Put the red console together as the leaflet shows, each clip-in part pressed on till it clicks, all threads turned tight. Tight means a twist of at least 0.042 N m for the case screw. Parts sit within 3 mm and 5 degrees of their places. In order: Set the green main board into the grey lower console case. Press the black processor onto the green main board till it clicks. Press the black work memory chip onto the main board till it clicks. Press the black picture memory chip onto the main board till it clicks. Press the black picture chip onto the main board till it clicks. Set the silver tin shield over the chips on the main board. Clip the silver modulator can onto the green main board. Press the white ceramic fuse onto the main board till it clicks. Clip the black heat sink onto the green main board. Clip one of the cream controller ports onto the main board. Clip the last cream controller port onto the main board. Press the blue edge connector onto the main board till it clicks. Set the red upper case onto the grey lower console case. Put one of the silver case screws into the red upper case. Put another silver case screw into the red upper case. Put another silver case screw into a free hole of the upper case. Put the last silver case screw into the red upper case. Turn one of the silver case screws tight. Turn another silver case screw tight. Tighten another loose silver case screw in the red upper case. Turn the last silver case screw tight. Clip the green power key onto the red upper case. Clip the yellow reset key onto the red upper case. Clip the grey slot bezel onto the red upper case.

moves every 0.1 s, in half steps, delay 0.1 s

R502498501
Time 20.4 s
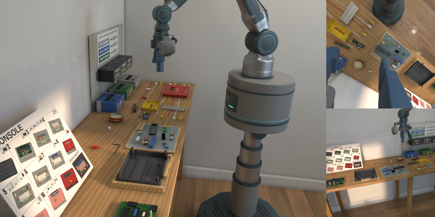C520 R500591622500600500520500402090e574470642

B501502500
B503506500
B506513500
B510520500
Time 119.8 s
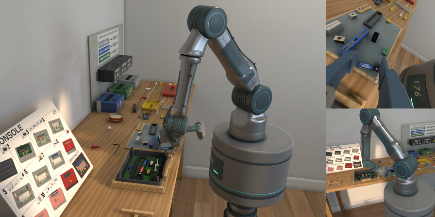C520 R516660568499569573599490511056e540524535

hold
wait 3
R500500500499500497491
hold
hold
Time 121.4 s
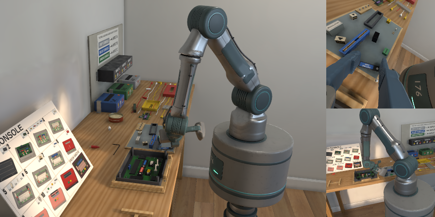C520 R515659568499569572599490511050e541523536

R496454489500516500500
R490458480500526500500
R486468474500534500500
R483478470500540500500
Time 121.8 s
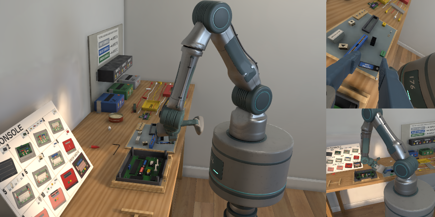C520 R514651565509570571599490497050e543520539

R484486468502540501500
R484490468502540501500
R486492469500540500500
R484494468500540500500
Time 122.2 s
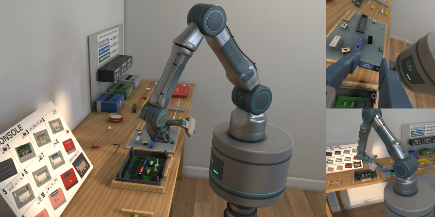C520 R510648558530569566594490468050e537524539

R484496468500538500500
R485496466500538500500
R486496467500540500500
R484496468500540500500
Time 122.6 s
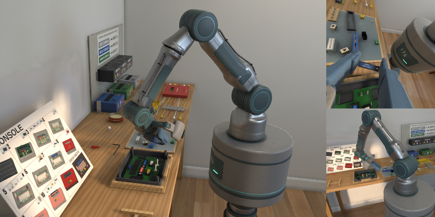C520 R507647550547569555581490443050e530529540

R483496466500540500500
R483496466500540500500
R483494466499540502500
R485494466499538502500
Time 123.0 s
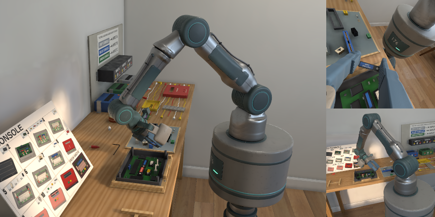C520 R503647543561568539561490422050e525534542

R483496466500538500500
R481498465498540499500
R481496465498540499500
R483496466499540502500
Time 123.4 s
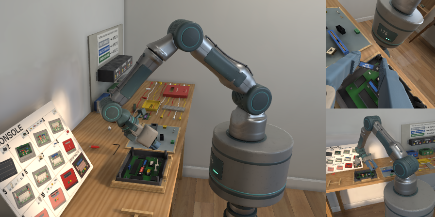C520 R499646535570569520536490407050e521538545

R484498464499540502500
R479502464500540500500
R479506464500540500500
R481512465500540500500
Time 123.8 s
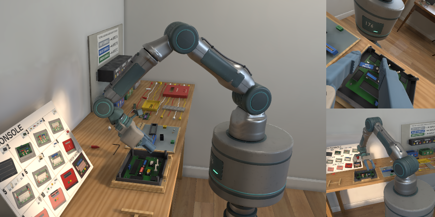C520 R495647527573569500509491401050e517541547

R482518467499536502500
R487528476499526502500
R492534488499516502500
R498524495
